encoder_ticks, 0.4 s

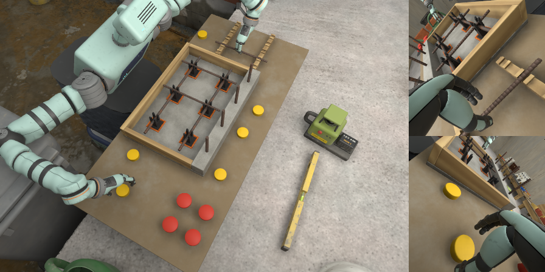R joints 132 134 -105 110 156 -86 -39, 437 -452 240, 1 0 -100, 50 87 0, 66, tips 12 0 105, 18 78 106, 3 78 106. L joints 100 101 -62 103 156 -98 -32, 528 336 256, 0 21 -98, 0 98 21, 31, tips 12 -17 105, 18 -61 106, 3 -61 105. Torso joints 31. Base. Camera 844 -593 1217, -22 41 -88, 88 48 0
3553,3571,855,3294,3823,1073,1610,66,12,0,105,18,78,106,3,78,106,3182,3192,1338,3224,3821,938,1687,31,12,-17,105,18,-61,106,3,-61,105,31,0,0,2048

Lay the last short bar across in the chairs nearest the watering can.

3553,3571,855,3294,3823,1073,1610,66,12,0,105,18,78,106,3,78,105,3171,3192,1336,3230,3809,954,1678,21,12,-23,105,18,-54,106,3,-56,105,31,0,0,2048
